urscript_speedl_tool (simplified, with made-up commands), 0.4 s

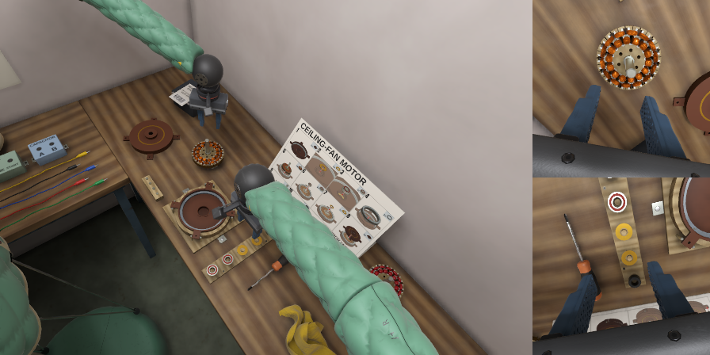R 34 784 375, 0 100 -1, -63 1 78, 54. L -106 785 743, 0 100 0, -99 0 13, 43. Base. Camera 1801, 9 82 56, 99 -10 0

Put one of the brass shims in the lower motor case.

right: speedl(in_tool([0.000, 0.000, 0.229, 0.00, -0.01, 0.02]), a=5)
right: rq_move(141)
left: speedl(in_tool([0.005, 0.003, 0.071, 0.01, -0.01, -0.03]), a=5)
left: rq_move(155)
set_base([0.000, 0.000, 0.000])
